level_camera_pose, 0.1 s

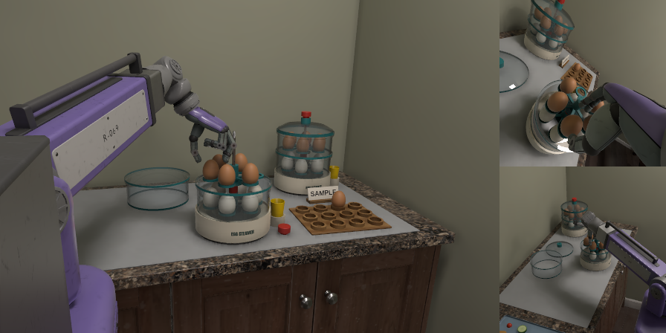R -89 238 919, 0 100 1, 98 0 20, 53, tips 15 13 122, 23 81 123, 6 81 123, -9 31 76, -18 32 67. Base. Camera 440, 1 27 96, 100 -3 0
R478560480500600501598500520053t500500500i500500500m500500500r500500500l500500500 B500500500

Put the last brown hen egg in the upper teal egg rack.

R478547479500600501598500522053t500499500r500500502l500501504
